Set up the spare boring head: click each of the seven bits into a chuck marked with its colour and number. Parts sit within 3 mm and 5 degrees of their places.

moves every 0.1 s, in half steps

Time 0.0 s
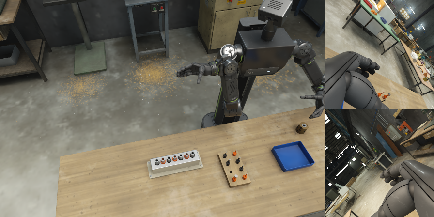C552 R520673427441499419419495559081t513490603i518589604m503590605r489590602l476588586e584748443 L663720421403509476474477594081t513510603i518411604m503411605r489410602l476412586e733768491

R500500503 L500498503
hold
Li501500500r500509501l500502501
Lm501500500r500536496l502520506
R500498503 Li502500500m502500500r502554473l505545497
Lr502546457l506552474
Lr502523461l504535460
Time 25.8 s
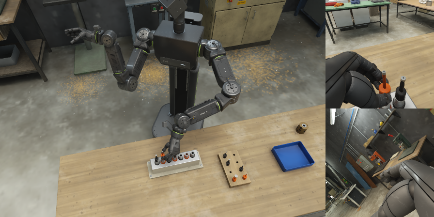C552 R373673505413499451451495587081t513490603i518589604m503590605r489590602l476588586e438748494 L491765382441580489481500598013t512475604i520450606m506450605r492464547l482465543e578723448

L500518503499500498500i498511496m499504499
L501518502
L501516502
L500516503
L500512503
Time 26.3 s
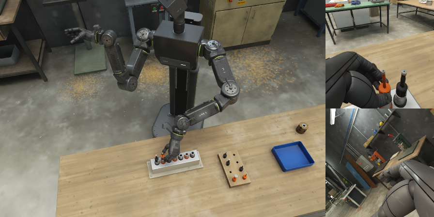C552 R373673506413499451451495587081t513490603i518589604m503590605r489590602l476588586e437748494 L491768382441580488481500598012t513475604i520450606m505450605r492464547l482465543e577724448

hold
hold
Lt501486496
hold
hold
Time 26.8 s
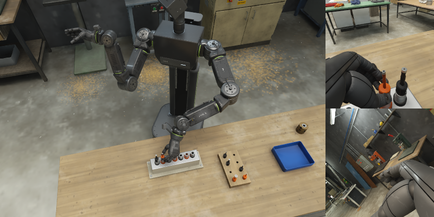C552 R373673506413499451451495587081t513490603i518589604m503590605r489590602l476588586e437748494 L490769382441580488481500598013t512475604i520450606m505450605r492464547l482465543e577724448

L500506503t502479492i498515493m500507497
L500514503t503476491i498516493m500508497
L498520501t503475490i497517493m500509497
L498526501i496516493
L497526500t503475490
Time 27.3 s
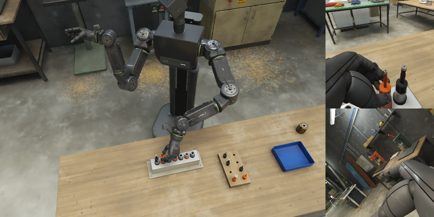C552 R373673506413499451451496587081t513490603i518589604m503590605r489590602l476588586e437748494 L490771382441580488481501598011t513474604i523451606m505450605r492464547l482465543e577725448

L497526500i494516493m499510496
hold
hold
hold
L500506500i495514494m500512493
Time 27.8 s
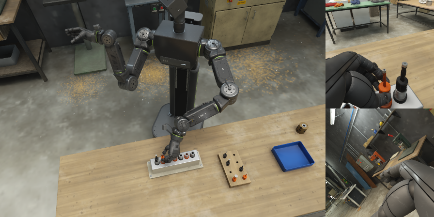C552 R373673506413499451451496587081t513490603i518589604m503590605r489590602l476588586e438748494 L490772382441580488481501598011t512474604i522451606m504450606r492464547l482465543e576726448

L501496502t502481493i496511496m500509495
L501494502t501494499i499504499m500503499
L501494502t501501500i501500500m500499500
Lt501501500i501499500
L502498503t501501500i501498500m500498500
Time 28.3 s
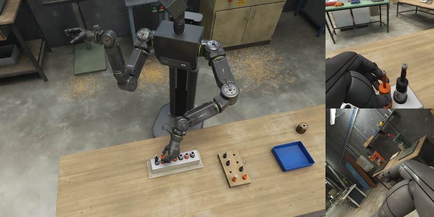C552 R373673505413499451451495587081t513490603i518589604m503590605r489590602l476588586e437748494 L490771382442580489481500598015t512476604i522449606m504449606r492464547l482465543e577725448

L504496505t501502500i500498500m500497500
L509492506t501505500i500493499m500493500r500501501l500500501
L528478507t501507500i499491499m501492500l501502502
L550466510500498500500t500504500i499493499r500501504l500501504e545474506
L582468516500494500500t500501500i498497500r500501503l500501503
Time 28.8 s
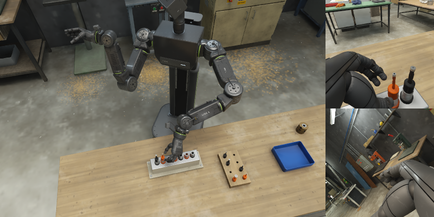C552 R373673505413499451451495587081t513490603i518589604m503590605r489590602l476588586e437748494 L496768383442580488480500598029t513482604i521440605m505440606r492465549l482467546e581724449

L610478523500490500500r500501506
L625490526500484500500l500500501
L632500529500480500500l501500501
L633504527500478500500r500500502
L633506527501478502500l500500501e591492554
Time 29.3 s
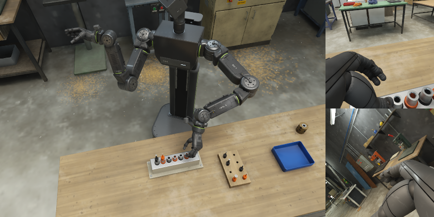C552 R373673505413499451451495587081t513490603i518589604m503590605r489590602l476588586e437748494 L523766388443580480467501595029t513481604i520441605m505440606r492466554l482467547e602722457

L633508527501476502500r500500501l500500501
L633508527501476502500l500500501
L632510529500474500500l500500502
L632510529498474501500
L632510529498476501500
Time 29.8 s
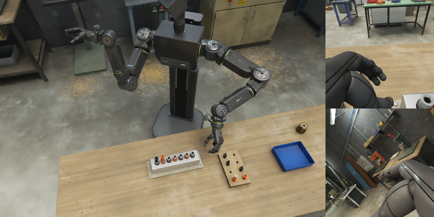C552 R373673505413499451451495587081t513490603i518589604m503590605r489590602l476588586e437748494 L551768393447579469450500587029t513481604i520441605m505440606r492466555l482467550e620720471

L632512529500476500500
L630514527500478500500
L624516525500480500500
L604518522500486500500
L579516518500490500500
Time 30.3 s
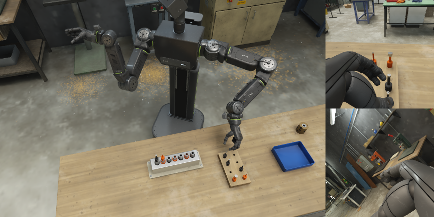C552 R373673505413499451451495587081t513490603i518589604m503590605r489590602l476588586e437748494 L577772398451579462439500579029t513481604i520441605m505440606r492466555l482467550e632718487

L547512512
hold
hold
hold
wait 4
L497498502
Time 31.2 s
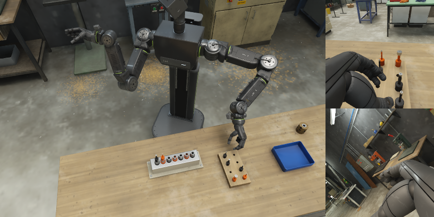C552 R373673505413499451451495587081t513490603i518589604m503590605r489590602l476588586e437748494 L581773399452579461438500578029t513481604i520441605m505440606r492466555l482467550e633717491

hold
hold
hold
L492510496
L482526489
L470546480
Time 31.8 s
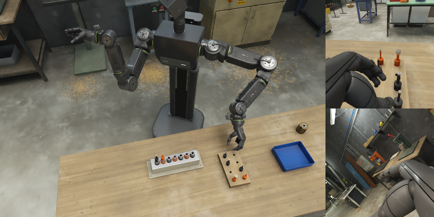C552 R373673506413499451451495587081t513490603i518589604m503590605r489590602l476588586e437748494 L580775398452579461438500578029t513481604i520441605m505440606r492466555l482467550e633718489

L465560476
L469562478500498500500
L476558485t500498500i500503500m501504499
L486548495t500496500i500505500m501506499e478516471
L493536500t500496500i500505500e484510479
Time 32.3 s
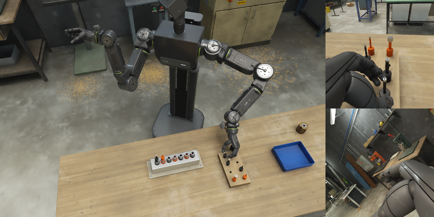C552 R373673505413499451451495587081t513490603i518589604m503590605r489590602l476588586e437748494 L575788394452579461437500578025t513480604i520443605m505443605r492466555l482467550e627723480

L497522502t500496500i500505500m500505500
Lt500496500i500505500m500504500
Li500505500m500504500
L500498503t500497500i500506500
Lt500499500i500501500m499500500
